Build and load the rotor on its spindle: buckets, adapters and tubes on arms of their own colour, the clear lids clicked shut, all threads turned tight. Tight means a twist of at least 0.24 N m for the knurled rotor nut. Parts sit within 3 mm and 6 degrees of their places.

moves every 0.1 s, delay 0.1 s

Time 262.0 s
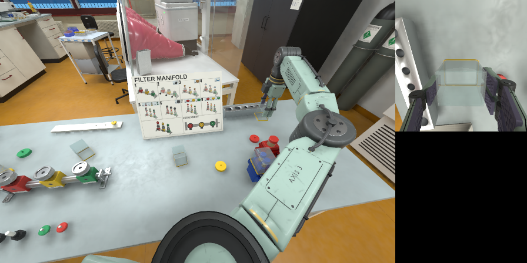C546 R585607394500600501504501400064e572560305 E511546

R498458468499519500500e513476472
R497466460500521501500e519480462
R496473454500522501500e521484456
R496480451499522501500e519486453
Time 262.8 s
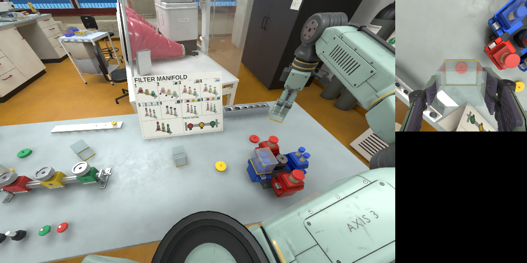C546 R582580359501600501444501417064e585543272 E511546

R496485448499524501500
R496485447499523501500e505500454
R496485448499522501500e505507457
R496486448499521501500e501505457
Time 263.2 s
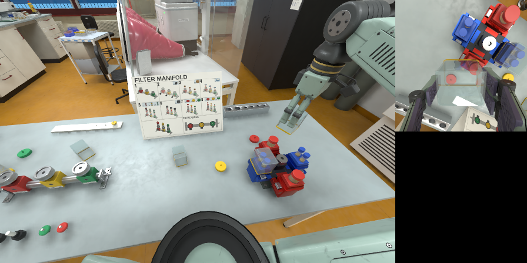C546 R581573337501600501419501441064e587539251 E511546

R496486447499520501500e496499454
R496490448499518501500e492497452
R496497449499517501500e490500451
R496514456499515501500e491508455
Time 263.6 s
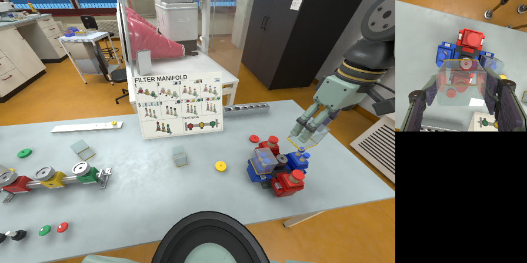C546 R579568315501600500406501467064e586540231 E511546

R497530468499512501500e495515464
R499536483500508501500e499517476
R500533493500504501500e502516487
R500527499e503513495
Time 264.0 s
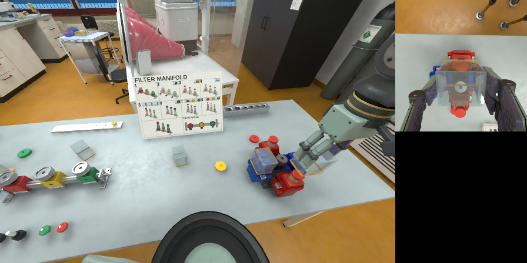C546 R578576302500600500401500483064e583545215 E511546

R500523500
R500513500
hold
hold
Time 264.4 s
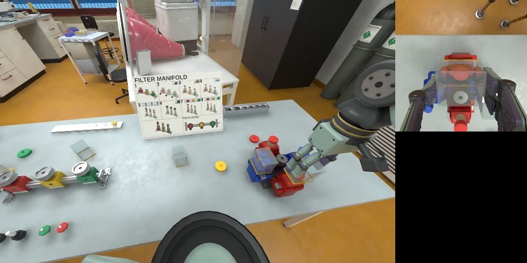C546 R578587301500600500401500485064e584549214 E511546

hold
R500507500
R500515499500500499500
R500516499
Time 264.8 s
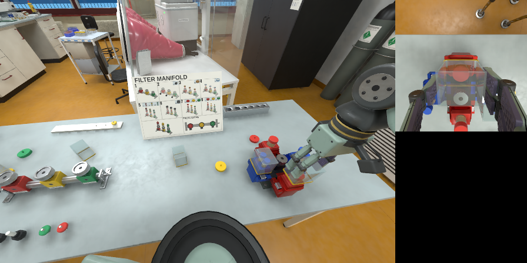C546 R578589301500600500401500485064e585550214 E511546

R500512500
R500509500
R500510500e500502498
R500510500
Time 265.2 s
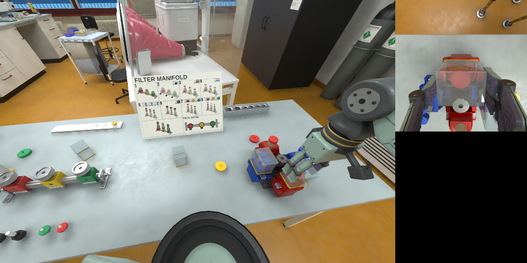C546 R578594301500600500401500485064e585553213 E511546

R500509500
R500508500
R500508500
hold
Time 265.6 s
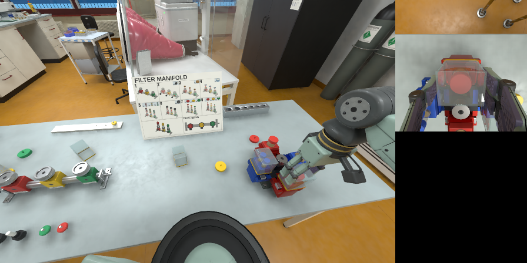C546 R578599301500600500401500485064e585555212 E511546

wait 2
R500505500
R500508500
R500511500
R500514500
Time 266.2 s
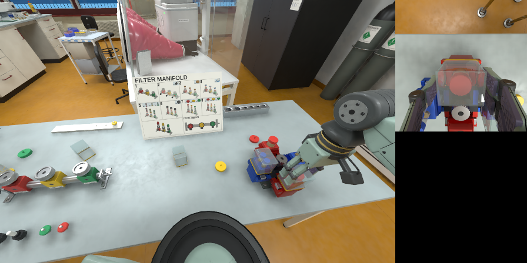C546 R578599301501600500401501485064e586556213 E511546

hold
hold
R500508500
R500503500
R500499500
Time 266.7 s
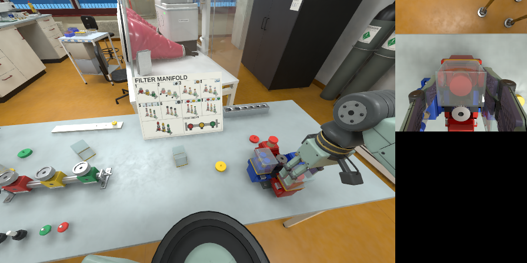C546 R578600301501600500401501485064e586556213 E511546

R500495500e498493500
R499494500e498493500
R500495500
hold
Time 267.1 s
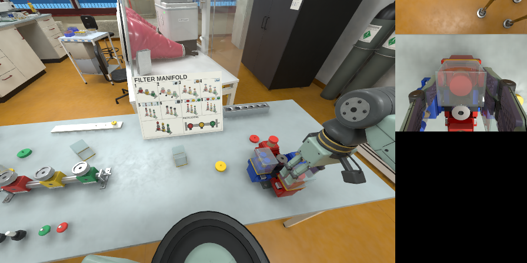C546 R578598301500600500401500485064e585554212 E511546

hold
hold
R499502500
R499505500
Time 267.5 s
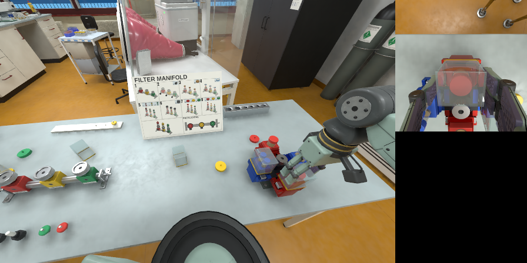C546 R578598301501600500401500485064e585554212 E511546

R500505500
hold
hold
R500501500500500501515
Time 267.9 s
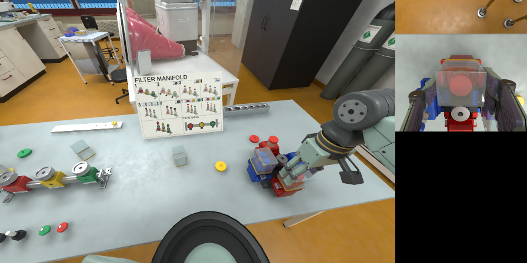C546 R578599301501600500401501485064e586555212 E511546

hold
hold
hold
hold
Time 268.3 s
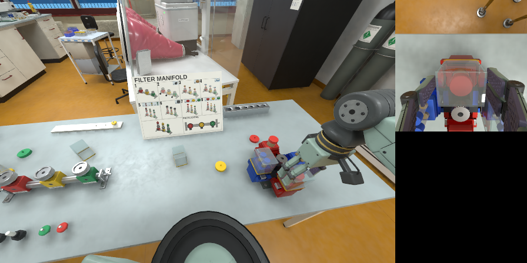C546 R578599301500600500401500485079e586555212 E511546

hold
R500493500
R500481500
R497468501500500500490
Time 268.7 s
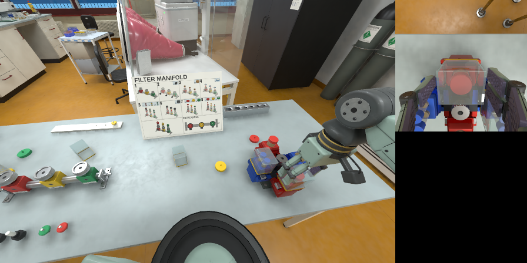C546 R578598301500600500401500485079e585555212 E511546

R492458503e495475508
R480461508500499500500
R464473514
R453491519500498500500e500480525
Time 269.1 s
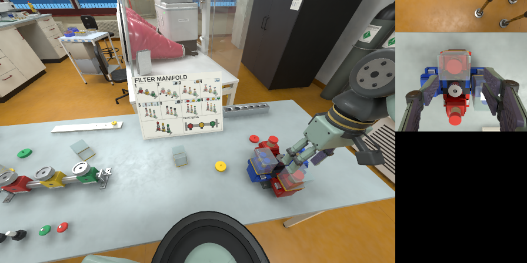C546 R572582303500600500401500484069e584546216 E511546

R450503520500497500500e502485529
R450510519500497500500e510500537
R450513519500497501500e511503541
R450514520500497501500e506498543
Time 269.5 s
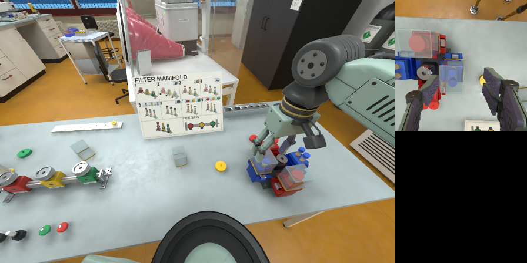C546 R551583311501600500402501481069e586541228 E511546

R451513519500497501500e506503548
R449514520500497501500e503502552
R451514520500497501500e500503555
R450513519500497501500e496505558
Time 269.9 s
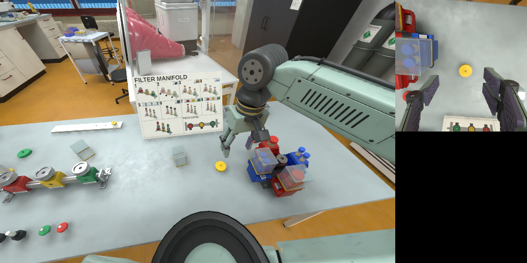C546 R530589319501600499403501477069e587541248 E511546

R450513519501497501500e493510561
R451514520501497501500e488510561
R451513520501497501500e482506558
R450514520500497501500e478511560
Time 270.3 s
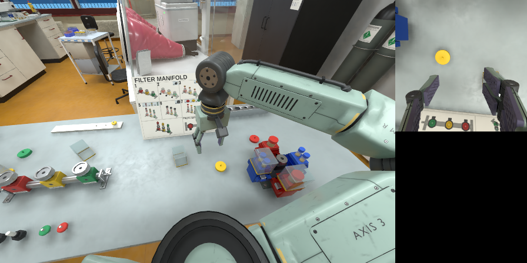C546 R509594327501600500404500472069e584543274 E511546

R449515519500497501500e474511557
R453520518
R459527516501498500500
R469530513501498500500
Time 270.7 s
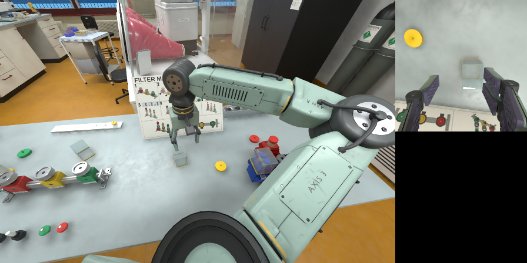C546 R491600334500600499405500470069e573546297 E511546

R484528508
R494521503
hold
R500502500
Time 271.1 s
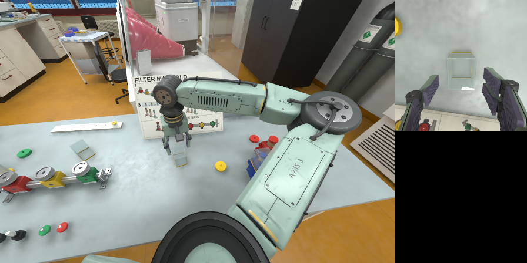C546 R482612337501600499405500468069e566550307 E511546

hold
hold
R500508500e502500499
R500516500
R500521500
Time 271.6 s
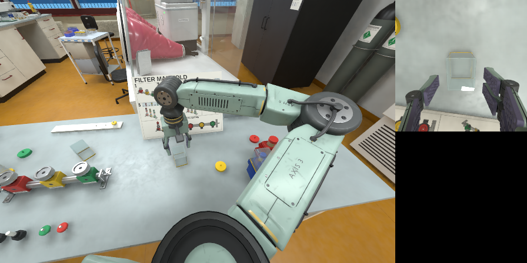C546 R482612337500600500405500468069e567550307 E511546

R500522500
R500518500
R500513500
R500507500
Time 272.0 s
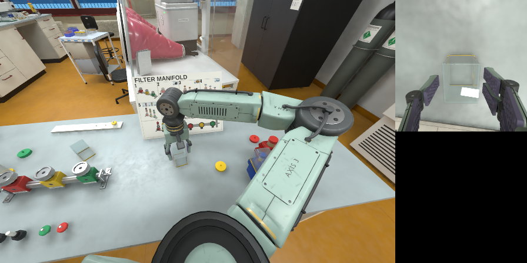C546 R482621337500600500405500468069e567554308 E511546

hold
hold
hold
R500500500500500500460
R500500500500500500460
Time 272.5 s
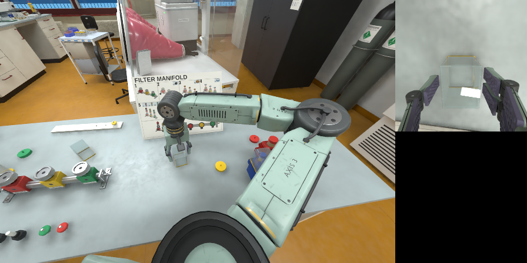C546 R482624337500600500405500468069e567555309 E511546

R500500500500500500460
R500500500500500500460
R500500500500500500460
R500500500500500500490
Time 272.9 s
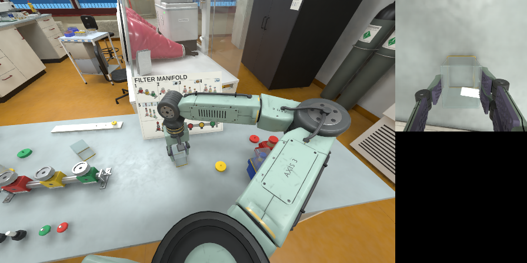C546 R482624337500600500405500468053e567555309 E511546

R500500500500500500490
R500500500500500500490
R500494500
R501484500e500490496
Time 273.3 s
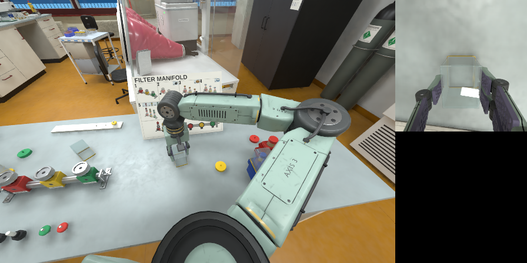C546 R482624337500600500405500468052e567555309 E511546

R502470500e501485493
R504456499500501500500e502480489
R509448499500502500500e504479485
R515448498e506480482
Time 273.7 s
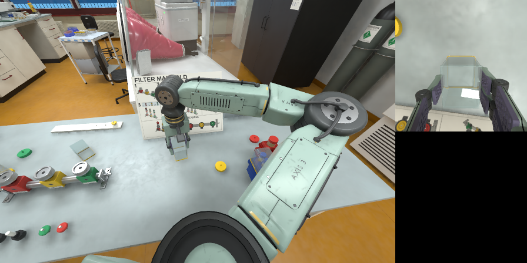C546 R482612337500600500405500468052e567549305 E511546

R523450497499502500500e511483477
R531455495
R540463494499502499500
R548473493500502499500
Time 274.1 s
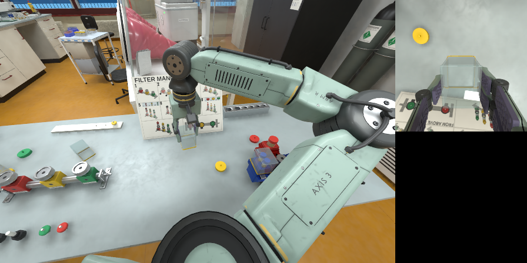C546 R492591336499600500404499471052e572543296 E511546

R553480492500503499500e525506461
R555484492e523507460
R554486492499502499500e520509462
R555487492499503499500e516502457
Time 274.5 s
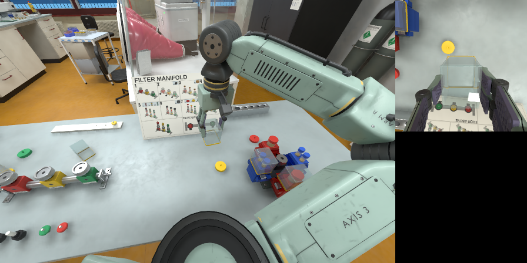C546 R512581333500600501404500474052e582545280 E511546

R555487492499503499500e512495454
R554486491500503499500e508495458
R554487492e504491457
R556487492500502500500e502493462
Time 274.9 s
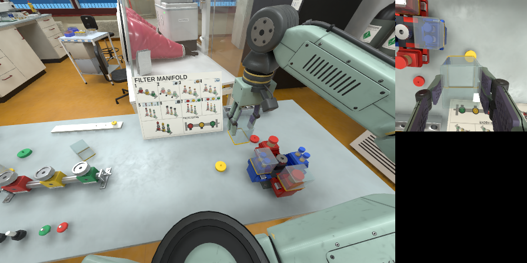C546 R538574329500600500403500478052e588545263 E511546

R555486492499503499500e501496470
R555487492500503499500e498492470
R556487492500502499500e496491473
R555486491500502499500e498497481
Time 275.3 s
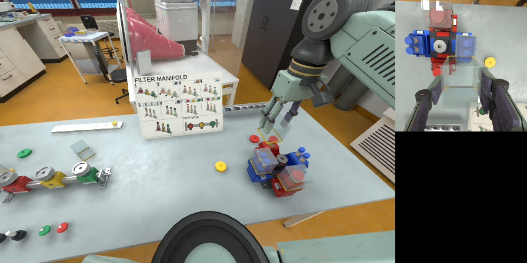C546 R558570326500600500402500481052e588542248 E511546

R554490492500502499500e498498486
R555496492500502499500e498496486
R549509493500502499500e499500486
R537528495e504512487
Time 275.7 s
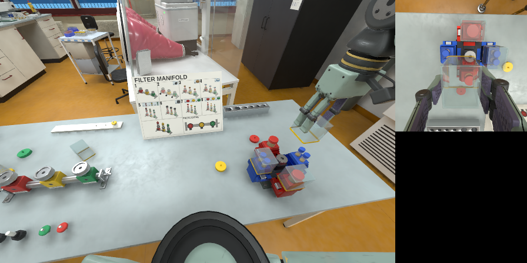C546 R584565322500600500401500484052e587541240 E511546

R523539497500501499500e506518489
R511539499
R503532500
R500527500
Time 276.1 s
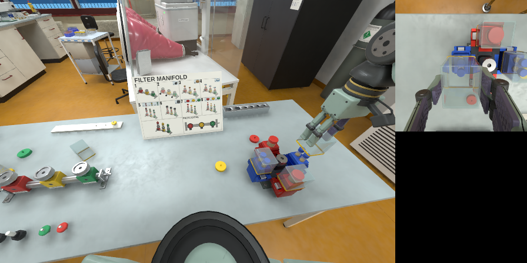C546 R593578321500600500401500485052e589547236 E511546

R500519500
R500509500
hold
hold
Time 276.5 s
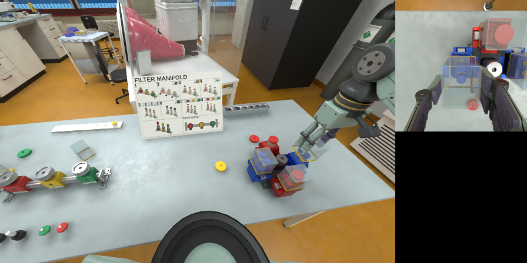C546 R593587321500600500401500485052e591552235 E511546

R500507500e499498497
R500514500e498496496
R500515500e498496495
R500512500e498495496
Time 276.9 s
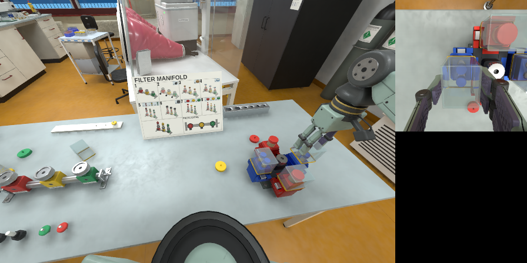C546 R593591321501600500401500485052e590551234 E511546

R500510500e499498497
R499510500e500502498
R499510500
R500509500
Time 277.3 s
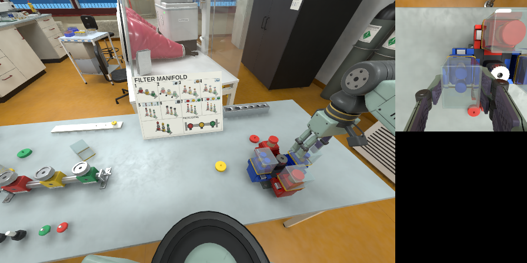C546 R593595321500600500401500485052e590550232 E511546

R501508500
R500508500
R500505500
hold
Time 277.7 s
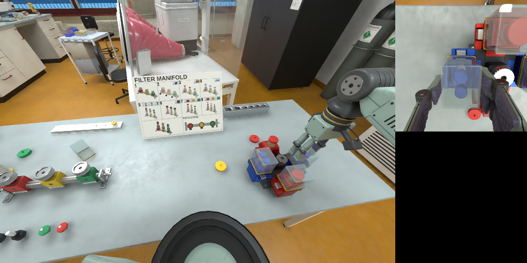C546 R593598321500600500401500485052e591553232 E511546

hold
R500505500
R500508500
R500511500
R500514500
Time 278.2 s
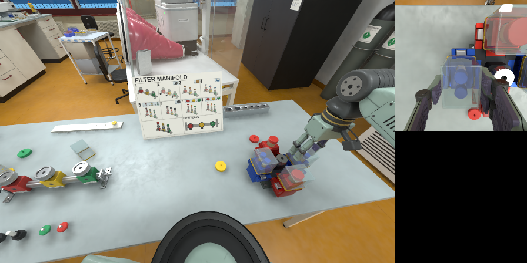C546 R593599322501600500401501485052e591553232 E511546

hold
hold
R500509499
R500504499
R500499499e499496500
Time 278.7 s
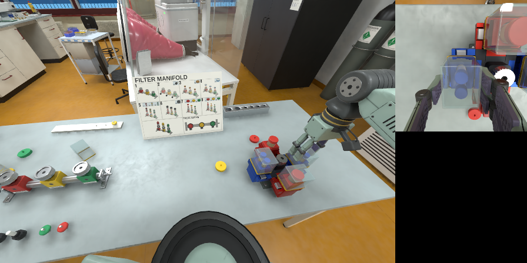C546 R593599322501600500401501485052e591553232 E511546

R500495499e498492501
R500494499e499494502
hold
R500497500
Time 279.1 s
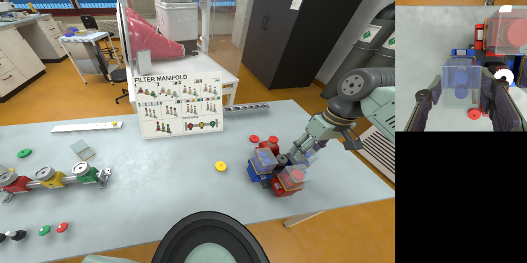C546 R593598321500600500401500485052e590552232 E511546

hold
hold
hold
R500502500
R500505500
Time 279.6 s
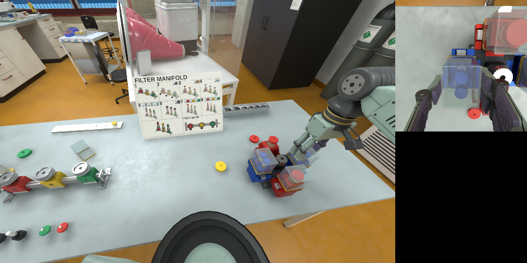C546 R593598321500600500401500485052e590552232 E511546

hold
hold
R500500500499500500515
hold
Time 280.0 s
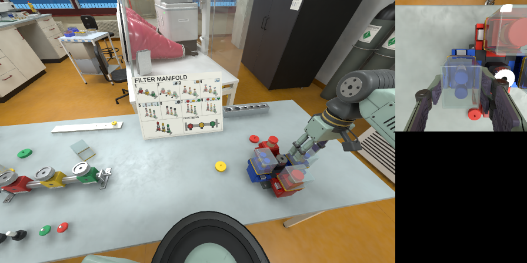C546 R593599321501600500401500485052e591553232 E511546

hold
hold
R499498500
R499487500
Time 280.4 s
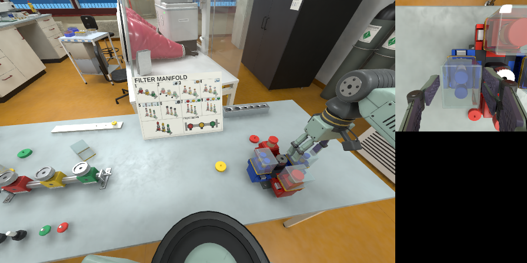C546 R593599321500600499401500485067e591553232 E511546

R498475501
R486468502500499500500e495483504
R471470503e494481505
R456481505500497500500e495484507
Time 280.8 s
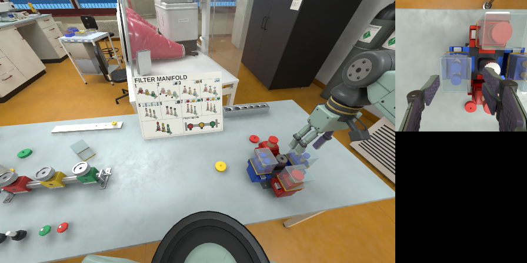C546 R589588322500600499401500484067e589548233 E511546

R449493506500496500500e497489509
R445501506500496501500e498492512
R442504506500496501500e498492515
R443505506500496501500e498492518
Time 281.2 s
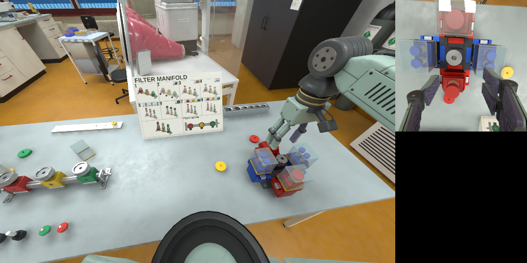C546 R567585324501600499402500479067e588543237 E511546

R444505507500495501500e502501527
R443505507500495501500e504507534
R444505507500495501500e500502535
R443505506500494501500e496496537
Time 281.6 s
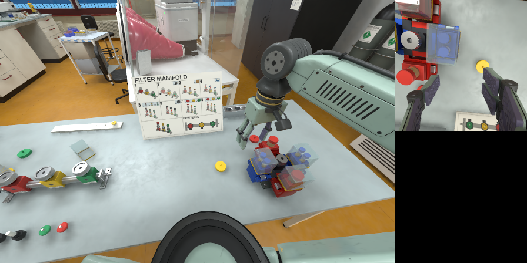C546 R546587326501600500404501473067e588542248 E511546

R444504506500494501500e496503544
R443504507500494501500e493503548
R443505507500493501500e487499549
R443505506500493501500e484504553
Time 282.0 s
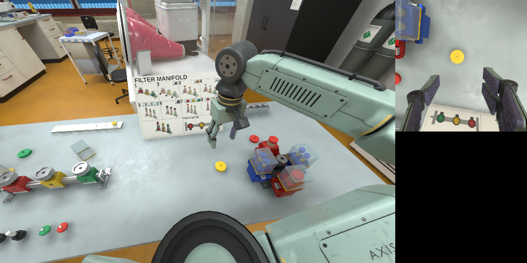C546 R522589329501600499406500465067e585541266 E511546

R444504506500494501500e480504553
R445504507500494501500e476506554
R443504507501493501500e471506554
R443505507501493501500e465502550
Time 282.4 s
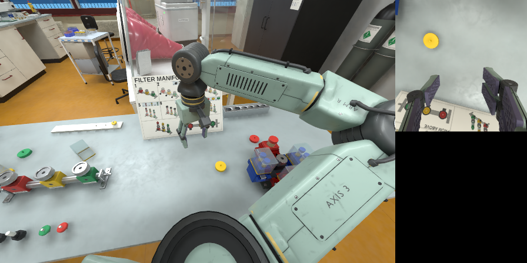C546 R498591331501600499410500456067e576542289 E511546

R443505506500493501500e461498545
R444504506500493501500e458508547
R443505507500493501500e455509544
R444505507500494500500e453502536
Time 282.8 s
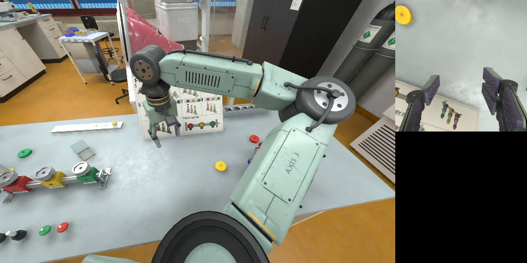C546 R471593334500600499416500446067e560543310 E511546

R444504506501494500500e450498530
R444504506501493501500e450498525
R444505507501493501500e451499521
R444505507501494501500e448501519
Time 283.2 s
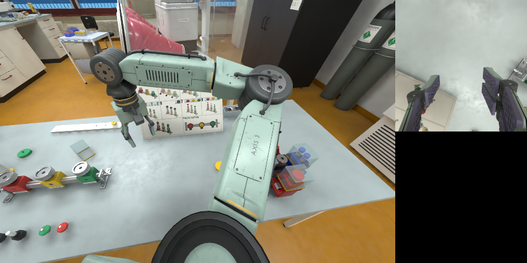C546 R450595336501600499420500439067e539543323 E511546

R444504507501494501500e447503516
R444504507500494501500e447504512
R444504507500494501500e447505508
R445505507501494501500e446506505
